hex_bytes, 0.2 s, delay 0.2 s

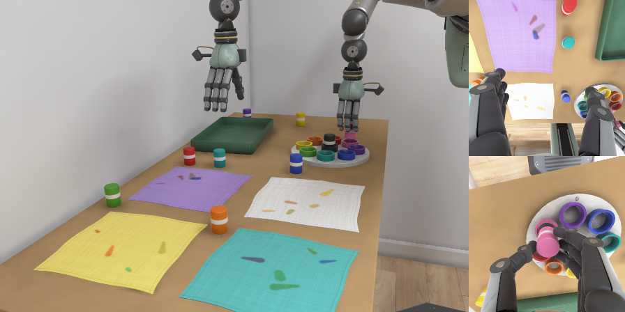R 359 357 1302, 0 100 0, -44 0 -90, 31, tips 0 -23 145, 23 19 146, 0 26 147, -23 20 146. L -24 220 1100, 0 100 0, 44 0 90, 126, tips 0 76 145, 23 -74 147, 0 -74 147, -23 -74 147. Base. Camera 443, -1 33 95, 100 4 0

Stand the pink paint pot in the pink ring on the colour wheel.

7F27FA83C800800800DF08008247F28007F38028007F37FA8007EF7F2800800800800800800000800800800800800800800800800800800800800800800
